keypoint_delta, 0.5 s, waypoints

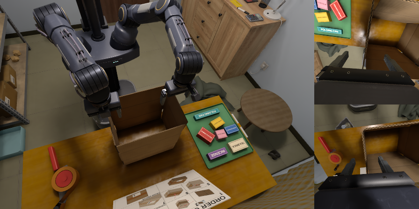R -146 590 299, 3 100 0, 95 -3 32, 70. L 118 600 406, -5 100 6, -92 -2 -39, 110. Base. Camera 918, 6 85 52, 100 -7 0

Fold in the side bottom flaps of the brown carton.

R454478510535510550540480500 L533467535473472457429516520 B500500500
